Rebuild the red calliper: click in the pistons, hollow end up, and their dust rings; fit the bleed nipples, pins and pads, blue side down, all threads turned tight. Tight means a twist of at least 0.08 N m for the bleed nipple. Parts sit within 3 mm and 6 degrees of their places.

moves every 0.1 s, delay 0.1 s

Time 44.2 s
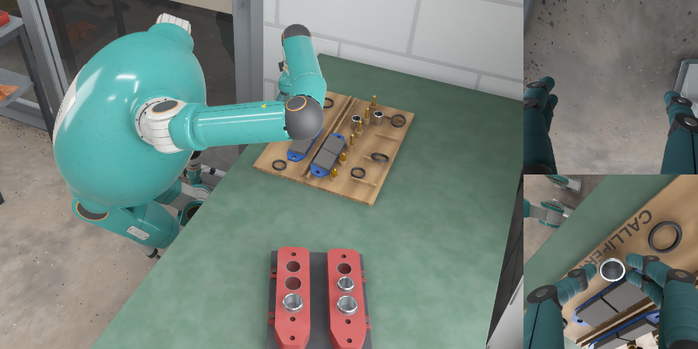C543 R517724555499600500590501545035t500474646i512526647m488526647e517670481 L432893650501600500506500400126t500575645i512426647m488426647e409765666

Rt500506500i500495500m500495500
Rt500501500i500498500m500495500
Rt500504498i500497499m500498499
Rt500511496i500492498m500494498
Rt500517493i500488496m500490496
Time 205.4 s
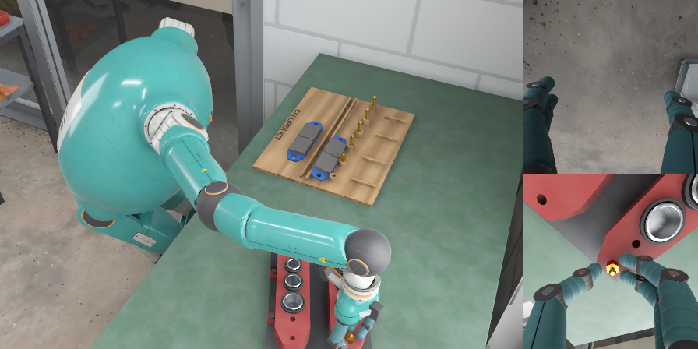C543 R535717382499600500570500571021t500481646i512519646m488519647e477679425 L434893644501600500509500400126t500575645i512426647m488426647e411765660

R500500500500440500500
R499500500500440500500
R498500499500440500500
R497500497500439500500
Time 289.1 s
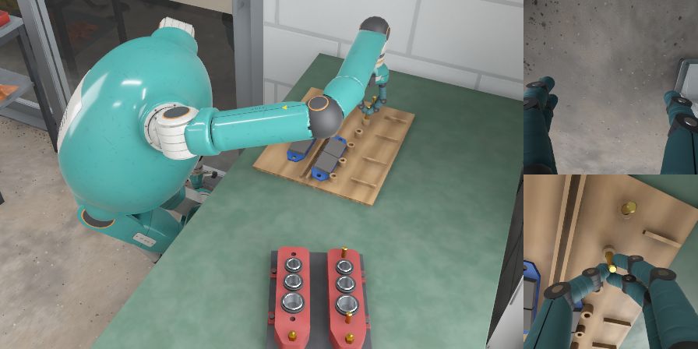C543 R568718555506600503600495494000t500491645i512510647m488502644e528677491 L434893644501600500509500400126t500575645i512426647m488426647e411765660

R500475499
R496476492
R492479482
R485485465e490488463
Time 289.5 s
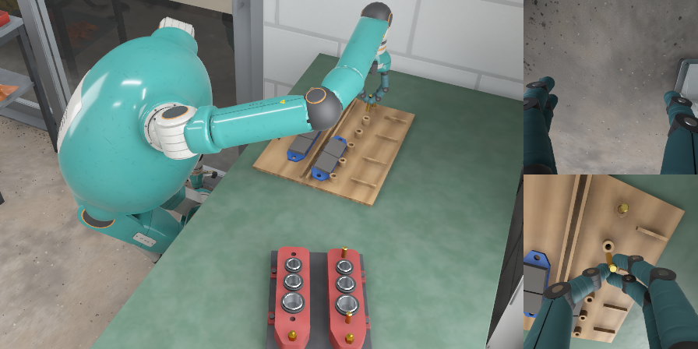C543 R568708553506600503600495494000t500492645i512510648m488502644e527672491 L434893644501600500509500400126t500575645i512426647m488426647e411765660

R479491451t500508496i500486494e483486446
R474495442e478491439
R473496440
R473496439
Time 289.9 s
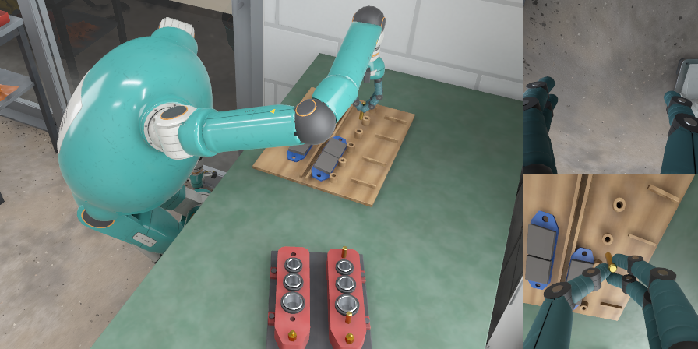C543 R559703534507600503600494494000t500491645i512510648m488502644e521667471 L434893644501600500509500400126t500575645i512426647m488426647e411765660

R473496439
R473497439
R473498439
R473499439
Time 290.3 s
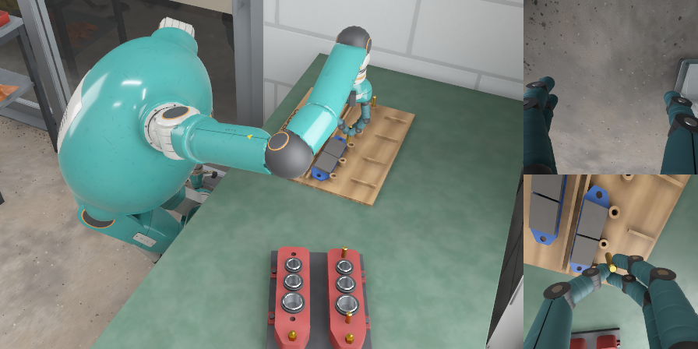C543 R547702508507600503600494494000t500491645i512510648m488502644e506669447 L434893644501600500509500400126t500575645i512426647m488426647e411765660

R473500439
R473501439
R474501439
R473502439
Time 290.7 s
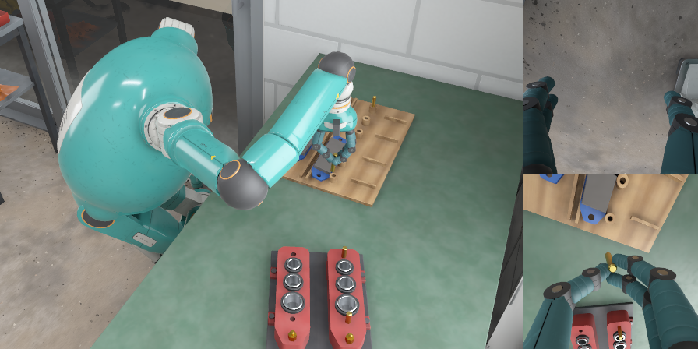C543 R535702482507600503600494494000t500491645i512510648m488502644e484671430 L434893644501600500509500400126t500575645i512426647m488426647e411765660

R473503439
R473504439e443503488
R473505439
R474505441t500508497i500485493
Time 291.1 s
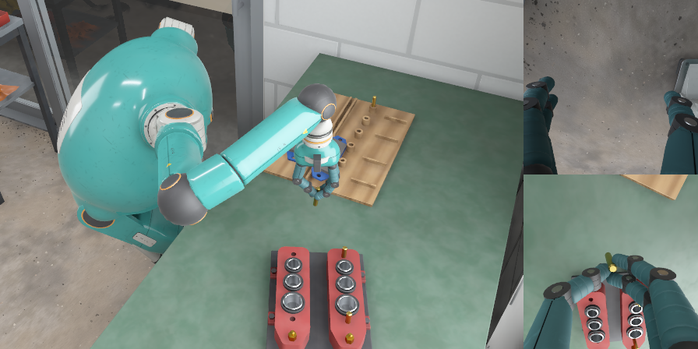C543 R523703456506600503600494494000t500491645i512510648m488502644e458672422 L434893644501600500509500400126t500575645i512426647m488426647e411765660

R476506446
R482509459
R488511474e483505501
R495507488
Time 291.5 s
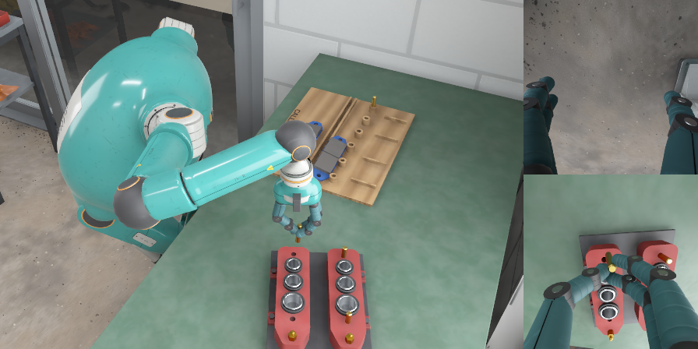C543 R513706434506600504600494494000t500491645i512509647m488501644e440673422 L434893644501600500509500400126t500575645i512426647m488426647e411765660

R499502496
hold
hold
R500501501
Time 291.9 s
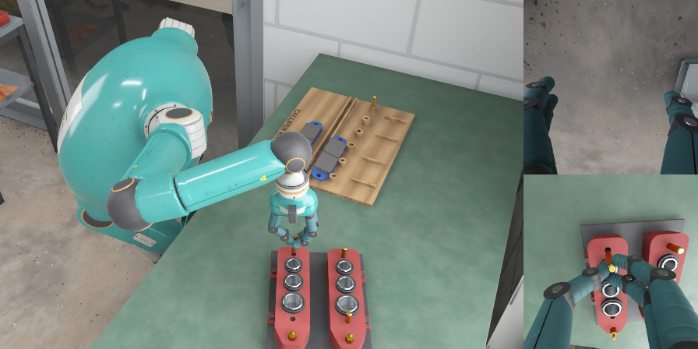C543 R512708431506600503600494494000t500491645i512509647m488501644e438674422 L434893644501600500509500400126t500575645i512426647m488426647e411765660

R500503503
R500504503
R500504501
R500505500
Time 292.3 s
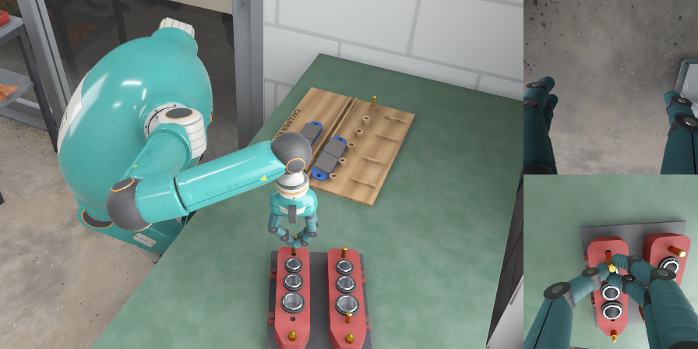C543 R512709432506600503600494494000t500491645i512509647m488501644e438674422 L434893644501600500509500400126t500575645i512426647m488426647e411765660

R500505500
R500505500
R500505500
R500505500
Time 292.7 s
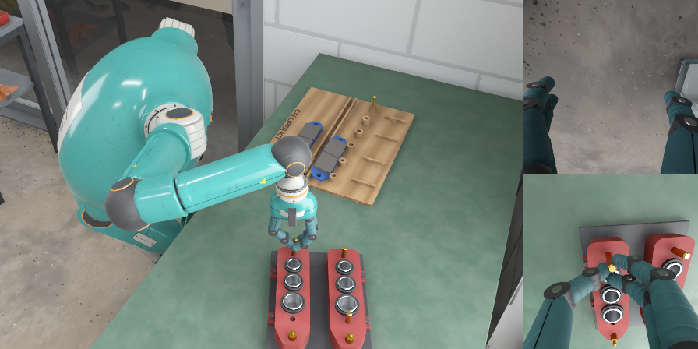C543 R512711432506600503600494494000t500491645i512509647m488501644e437674422 L434893644501600500509500400126t500575645i512426647m488426647e411765660

R500505500
R500505500
R500505500
R500505500
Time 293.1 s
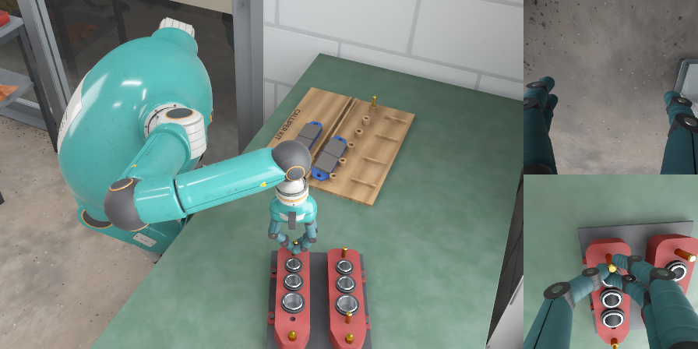C543 R512713432506600503600494494000t500491645i512509647m488501644e437674422 L434893644501600500509500400126t500575645i512426647m488426647e411765660

R500505500
R500505500
R500505500
R500504500
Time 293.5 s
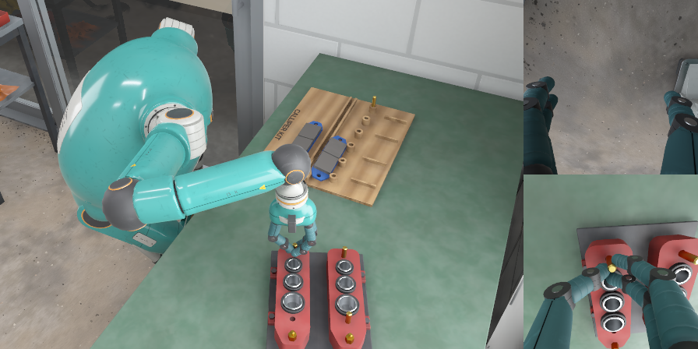C543 R512716432506600503600494494000t500491645i512509647m488501644e436674423 L434893644501600500509500400126t500575645i512426647m488426647e411765660

hold
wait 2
R501499500t500504498i500493497m500499500
R501498500t500501500i500499500m500499500
R500498500t500499500i500502500m500502500
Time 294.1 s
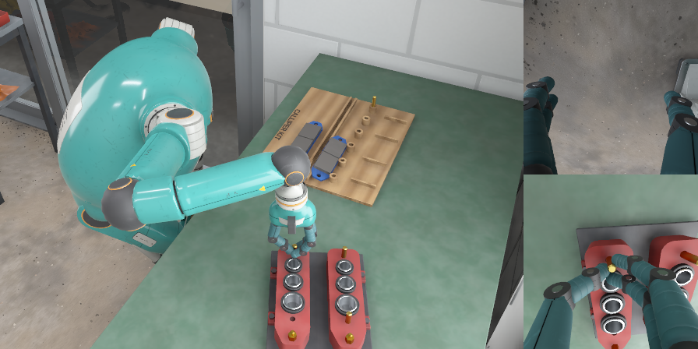C543 R512716432506600503600494494000t500490645i512509647m488501644e436674423 L434893644501600500509500400126t500575645i512426647m488426647e411765660

R500496500t500498500i500503500m500504500
R500493500t500497499i500504499m500505500
R500489500t500492499i500507499m500511501
R500484500t500491500i500508500m500513502
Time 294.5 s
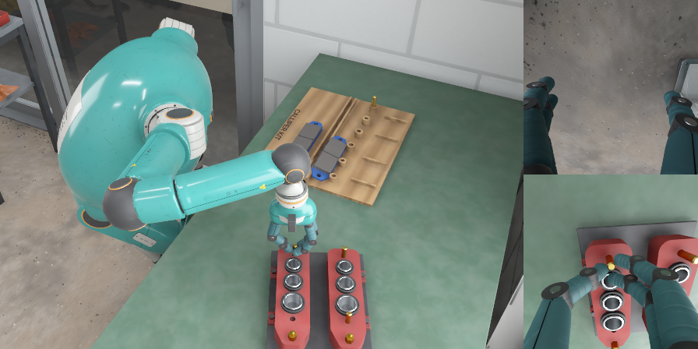C543 R512714432506600503600494494003t500488645i512512647m488504644e436674423 L434893644501600500509500400126t500575645i512426647m488426647e411765660

R500481500i500506500m500512502
R500487501m500508502
R501496503
R506499513
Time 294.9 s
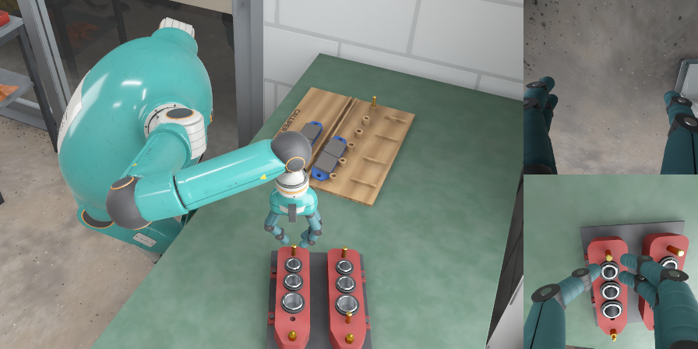C543 R512708432506600503600494494022t500479645i512520647m488517646e438673422 L434893644501600500509500400126t500575645i512426647m488426647e411765660

R512498526e519502497
R519496542m500501500
R525495553
R527496559
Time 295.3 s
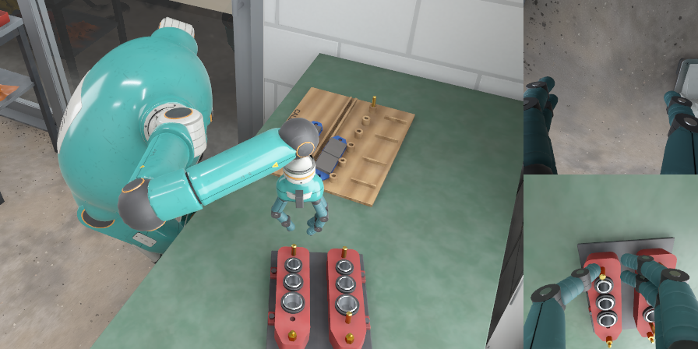C543 R516707442506600503600494494024t500479645i512520647m488519647e445673422 L434893644501600500509500400126t500575645i512426647m488426647e411765660

R527496560
R527496560
R527497560
R527497560
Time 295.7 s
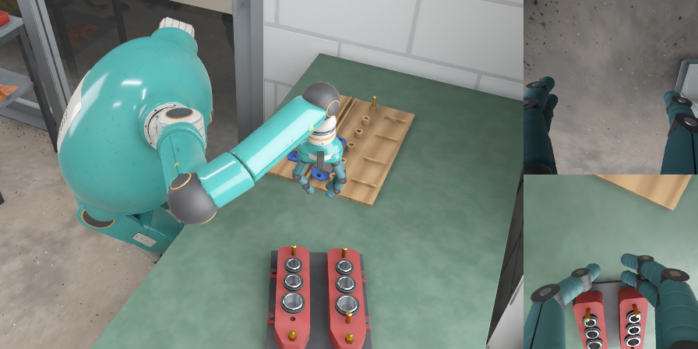C543 R528705467506600502600494494024t500479645i512520647m488520647e469672424 L434893644501600500509500400126t500575645i512426647m488426647e411765660

R527498560e558497529
R527499560
R527499560
R527500560
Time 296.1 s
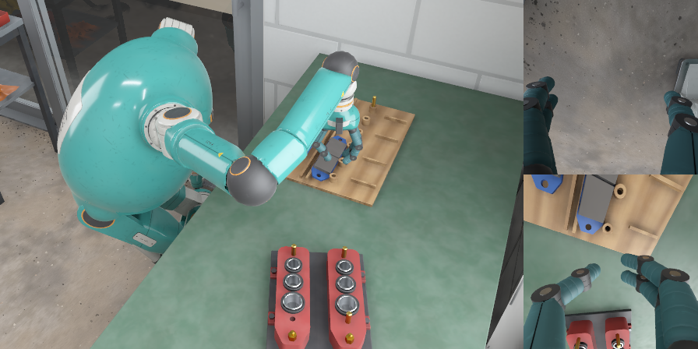C543 R540704493506600502600495494024t500479645i512520647m488520647e494671436 L434893644501600500509500400126t500575645i512426647m488426647e411765660

R527500559
R526501559
R526502560e533496553
R527504560e528497555
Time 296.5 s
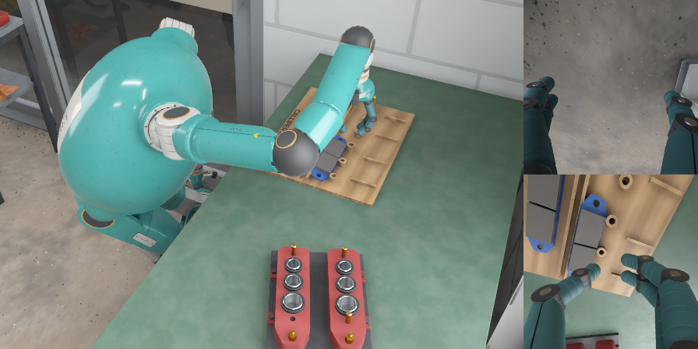C543 R552704518505600503600495494024t500479645i512520647m488520647e514671456 L434893644501600500509500400126t500575645i512426647m488426647e411765660

R527503559e523497557
R526504559
R526505559
R526510557
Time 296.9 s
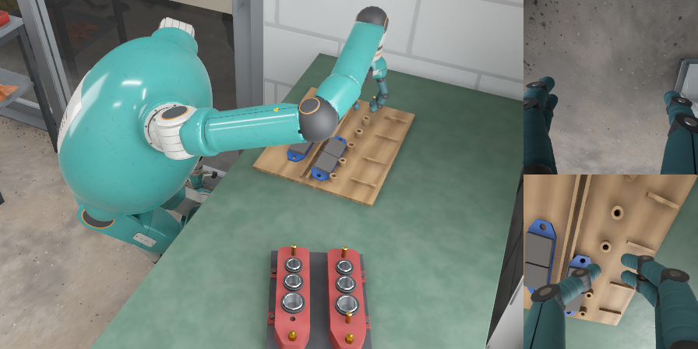C543 R564706544505600503600495494024t500479645i512520647m488520647e525669481 L434893644501600500509500400126t500575645i512426647m488426647e411765660

R524515553
R519518539
R512516524
R506510511500500499500
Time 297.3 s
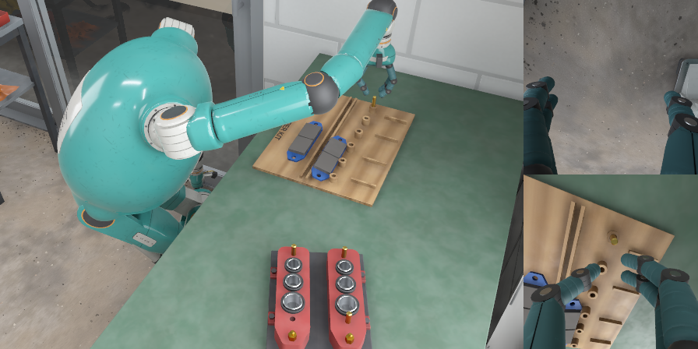C543 R574712566505600503600495494024t500479645i512520647m488520647e527672507 L434893644501600500509500400126t500575645i512426647m488426647e411765660

hold
hold
hold
hold
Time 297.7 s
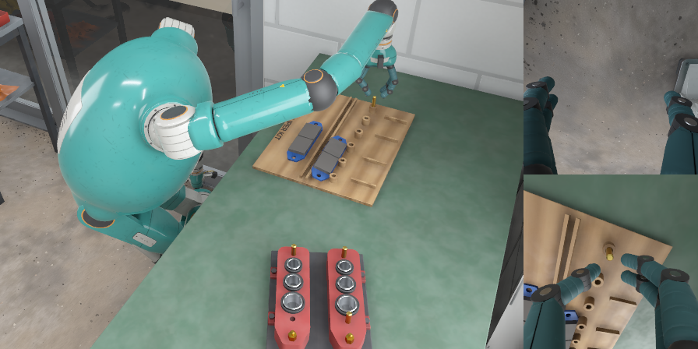C543 R575714569506600503600495494024t500479645i512520647m488520647e527673511 L434893644501600500509500400126t500575645i512426647m488426647e411765660

R500507500t500504500i500495500m500496500
R500513501t500505500m500495500
R500514501t500505500i500494500m500495500e501505496
R500512500t500505500i500494500m500495500e501503496
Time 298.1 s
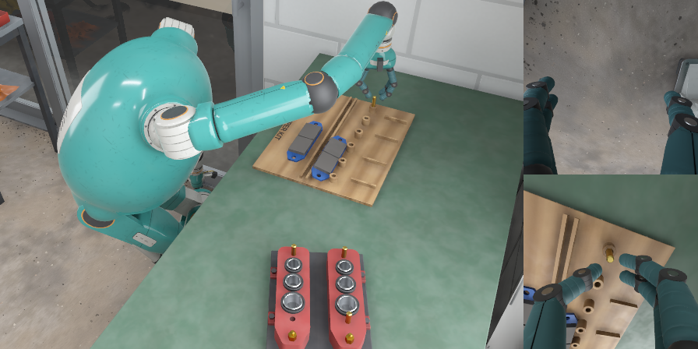C543 R575717569506600503600495494018t500482645i512517647m488517647e528675510 L434893644501600500509500400126t500575645i512426647m488426647e411765660

R500509500t500505500i500494500m500495500
R501506500t500505500i500494500m500495500
R500503500t500505500i500494500m500495500
R500501500t500505500i500497500m500495500
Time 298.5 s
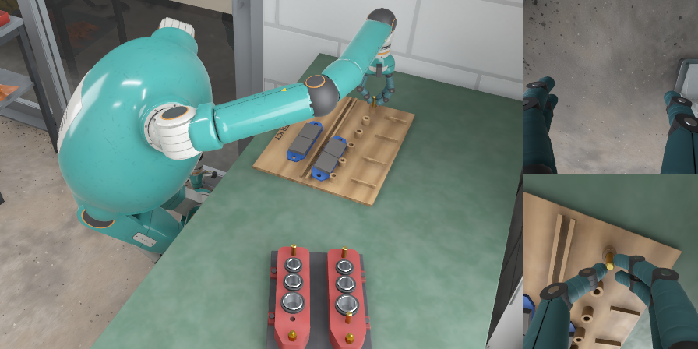C543 R575721569506600503600495494007t500487645i512511647m488512647e528676509 L434893644501600500509500400126t500575645i512426647m488426647e411765660

Rt500499500i500499499m500495500
Rt500502499i500495498m500499499
Rt500507497i500492497m500497498
Rt500512495i500489496m500494497
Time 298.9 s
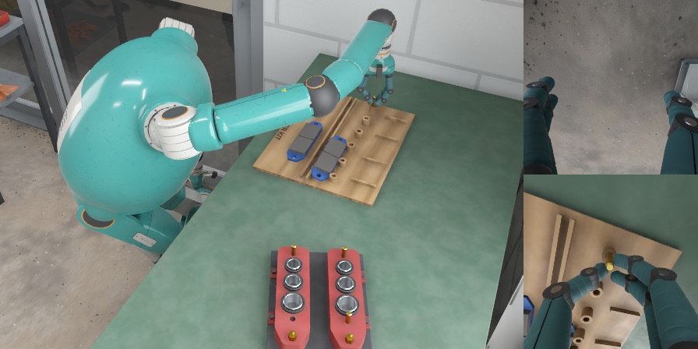C543 R575721569506600503600495494002t500489646i512510647m488506647e528676509 L434893644501600500509500400126t500575645i512426647m488426647e411765660

Rt500513494i500488495m500494497
Rt500511495m500495498
Ri500487495
hold
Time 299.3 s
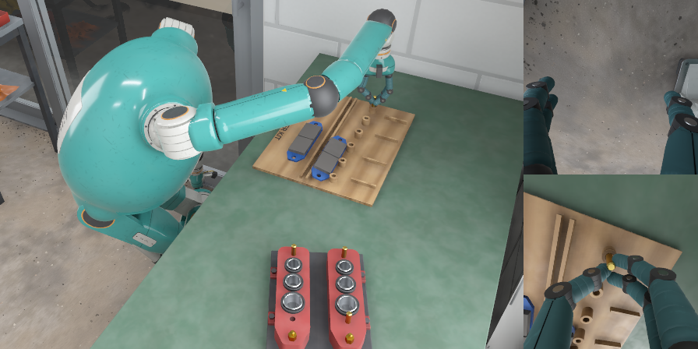C543 R575721569506600503600495494000t500492645i512510648m488502644e528676509 L434893644501600500509500400126t500575645i512426647m488426647e411765660

R500499500
R500495500
R500491500
R500487500
R500484500
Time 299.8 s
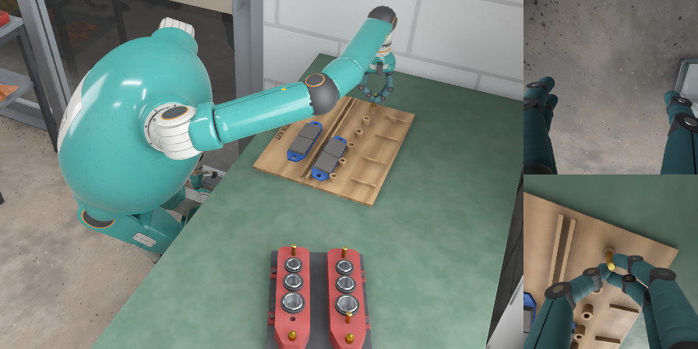C543 R576719569506600503600494494000t500492645i512510648m488502644e528675509 L434893644501600500509500400126t500575645i512426647m488426647e411765660

R500479500
R499474499
R497473491t500509496i500486494
R493476481
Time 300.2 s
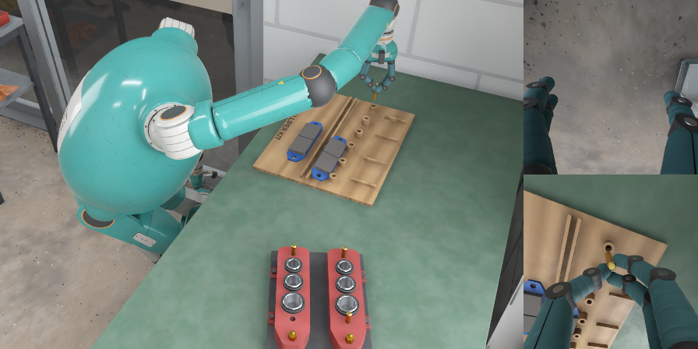C543 R575709569506600503600495494000t500492645i512510648m488502644e527671512 L434893644501600500509500400126t500575645i512426647m488426647e411765660

R487484463500500501500e501491458
R482492449e499496438
R479496439e495501430
R477497437e489503431
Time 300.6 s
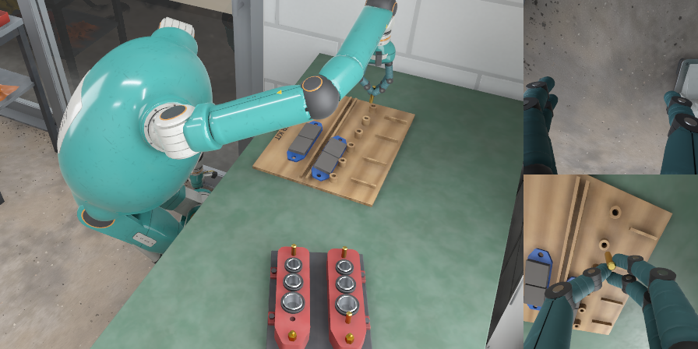C543 R569703551506600503600495494000t500492645i512510648m488502644e526668495 L434893644501600500509500400126t500575645i512426647m488426647e411765660

R476497436e483502434
R477497436e478503438
R477497436500500501500e473504441
R477498436e468502445
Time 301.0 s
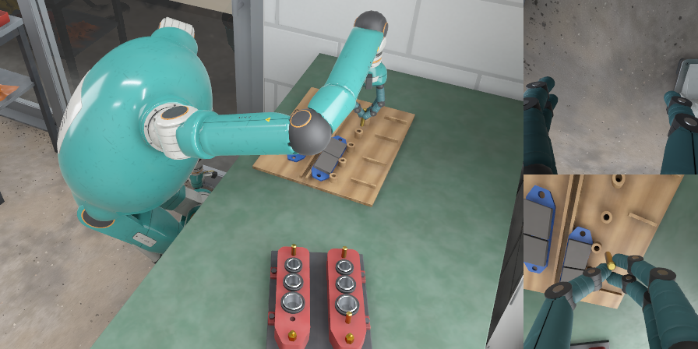C543 R559701524506600503600494494000t500492645i512510648m488502644e519668467 L434893644501600500509500400126t500575645i512426647m488426647e411765660

R477498436
R477498436
R477498437
R477500437
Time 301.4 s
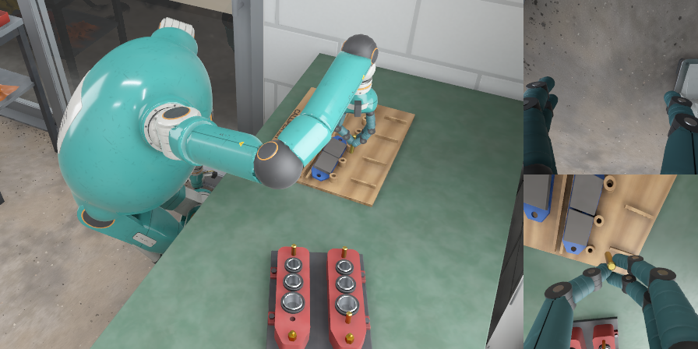C543 R548701497506600503600494494000t500492645i512510648m488502644e504670444 L434893644501600500509500400126t500575645i512426647m488426647e411765660

R477500436
R477500436
R477500436
R477501436
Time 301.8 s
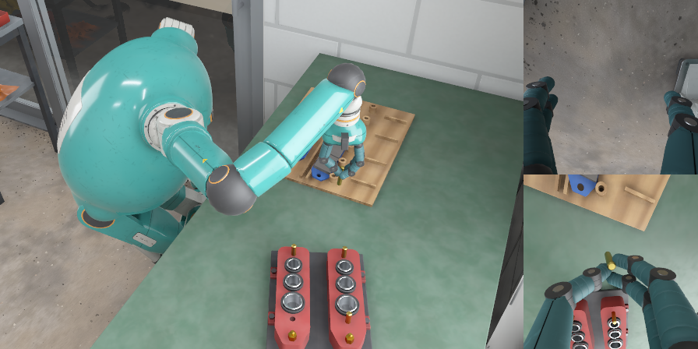C543 R538701469506600503600495494000t500492645i512510648m488502644e482672429 L434893644501600500509500400126t500575645i512426647m488426647e411765660

R477502436
R477502437i500485493e455501490
R477503437e460503493
R477503436
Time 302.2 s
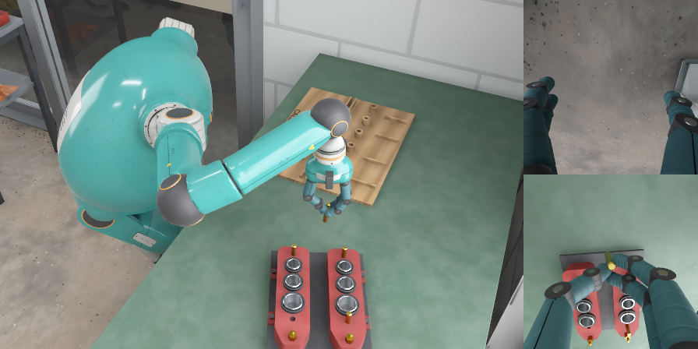C543 R528701442506600503600495494000t500492645i512510648m488502644e461672423 L434893644501600500509500400126t500575645i512426647m488426647e411765660

R477504436
R477504436
R477504437
R477504438
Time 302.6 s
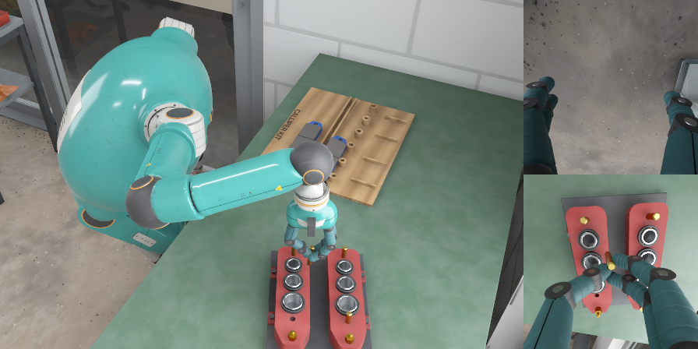C543 R518703415506600504600495494000t500492645i512510648m488502644e447672422 L434893644501600500509500400126t500575645i512426647m488426647e411765660

R480503446
R484503456
R491502473
R496502488499500501500
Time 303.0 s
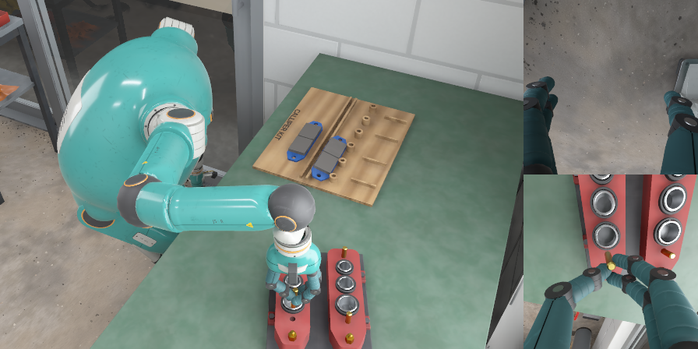C543 R509704394506600504600494494000t500492645i512510648m488502644e443672422 L434893644501600500509500400126t500575645i512426647m488426647e411765660

R499507497
R500512500
R500509500
hold
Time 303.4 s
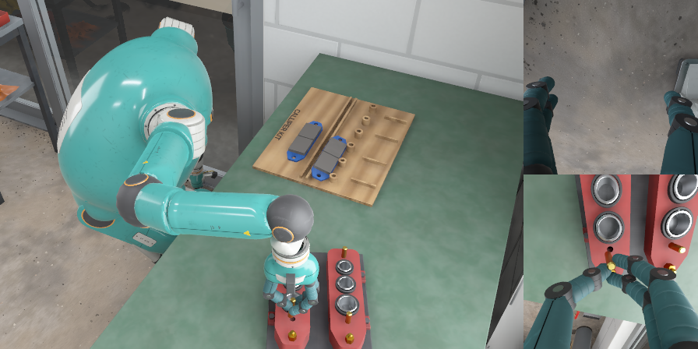C543 R509708392505600503600495494000t500492645i512510648m488502644e443672422 L434893644501600500509500400126t500575645i512426647m488426647e411765660

hold
hold
R500500501501500499500
R501501501502500498500
R501502501503500497500
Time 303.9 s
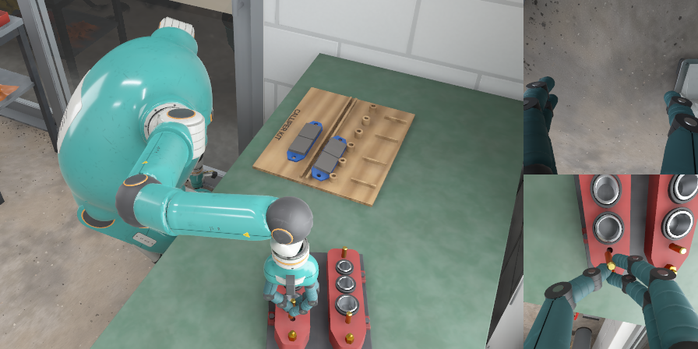C543 R509708392506600504600494494000t500492645i512510648m488502644e442672422 L434893644501600500509500400126t500575645i512426647m488426647e411765660

R501502501503500497500
R501502500502500498500
R500502500
hold
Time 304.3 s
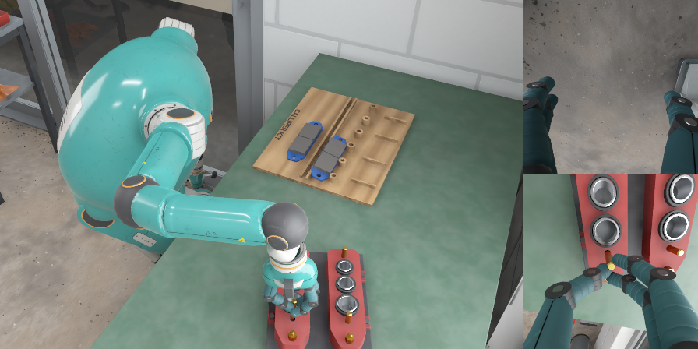C543 R509709392509599507599491493000t500492645i512510648m488502644e441672422 L434893644501600500509500400126t500575645i512426647m488426647e411765660

R500501501
R500503500t500508497i500485493
R500504500
R500505500
